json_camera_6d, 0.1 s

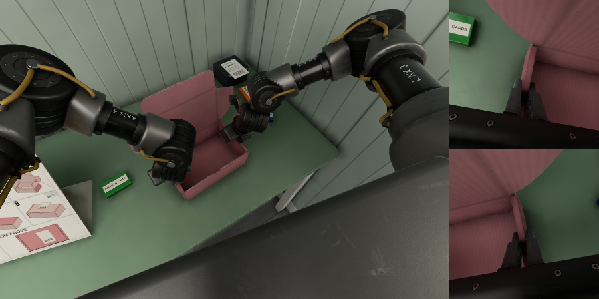R 19 -52 767, -27 15 95, 81 -49 31, 9. L -180 69 692, -27 15 95, 81 -49 31, 9. Base. Head -20 58. Camera 686, 0 -53 -85
{"right": {"position": [0.019, -0.052, 0.767], "rotation": [-0.518, -0.856, -0.006, 0.813, -0.494, 0.308], "gripper": 0.009}, "left": {"position": [-0.180, 0.069, 0.692], "rotation": [-0.517, -0.856, -0.008, 0.813, -0.494, 0.309], "gripper": 0.009}, "base": [0.000, 0.000, 0.000], "head": [-0.354, 1.011]}

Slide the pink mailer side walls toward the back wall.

{"right": {"position": [0.020, -0.050, 0.766], "rotation": [-0.518, -0.856, -0.005, 0.814, -0.494, 0.307], "gripper": 0.006}, "left": {"position": [-0.178, 0.071, 0.690], "rotation": [-0.514, -0.858, -0.006, 0.816, -0.490, 0.308], "gripper": 0.006}, "base": [0.022, 0.000, 0.011], "head": [-0.352, 1.011]}
